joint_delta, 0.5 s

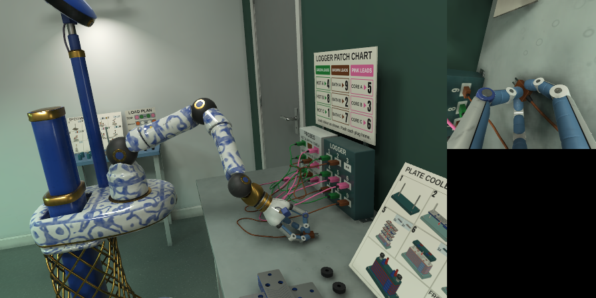R joints 4 66 -48 100 134 48 65, 612 -356 17, 72 -25 -65, -62 20 -76, 11, tips 0 -5 140, 18 4 145, -17 3 145. Torso joints 527. Base. Camera 257 -1191 547, 14 95 -26, 98 -18 -10

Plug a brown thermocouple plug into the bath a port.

R500502501499502501499489t500506496i472491482m529490482 B500500500
